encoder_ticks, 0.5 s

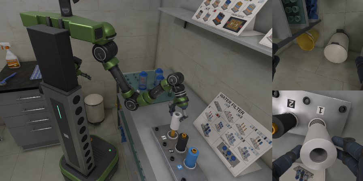R joints 85 26 114 -21 -105 -159, 89 -725 205, 1 2 -100, 46 89 2, 45, tips 0 -31 145, 12 31 146, -12 31 147. L joints 6 -32 144 -23 -109 -64, 300 255 37, 41 -17 -90, -51 78 -37, 126, tips 0 75 145, 12 -74 147, -12 -74 147. Torso joints 628. Base. Camera -690 -847 883, 74 38 -56, 48 -88 4
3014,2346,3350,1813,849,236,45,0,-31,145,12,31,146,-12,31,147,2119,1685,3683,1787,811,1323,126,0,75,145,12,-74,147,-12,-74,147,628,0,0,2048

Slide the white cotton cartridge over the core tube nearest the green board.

3015,2267,3312,1823,961,278,31,0,-16,141,12,18,143,-12,18,144,2119,1685,3683,1787,811,1323,126,0,75,145,12,-74,147,-12,-74,147,628,0,0,2048
